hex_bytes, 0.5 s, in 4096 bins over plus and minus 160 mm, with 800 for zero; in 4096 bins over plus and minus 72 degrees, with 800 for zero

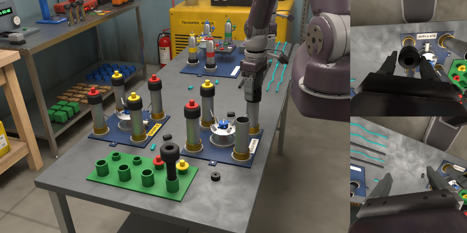R 323 451 1297, 0 100 0, 13 0 -99, 92. L 237 514 1067, 0 100 0, -58 0 -81, 60. Base. Camera 681, -3 48 87, 100 6 0

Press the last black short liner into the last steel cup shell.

7FF8067FD80080080006780480D7FA8037FE8005DD800800800
